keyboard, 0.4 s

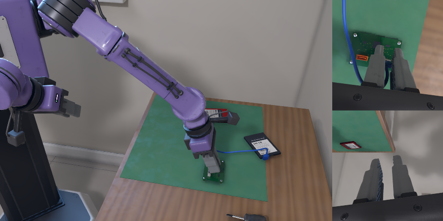R -228 440 605, 35 72 60, -93 22 28, 19. L 128 624 604, 36 93 -7, -20 0 -98, 14. Camera 669, 0 59 81, 100 0 0

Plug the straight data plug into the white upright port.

L> d1 f7 s1 x10
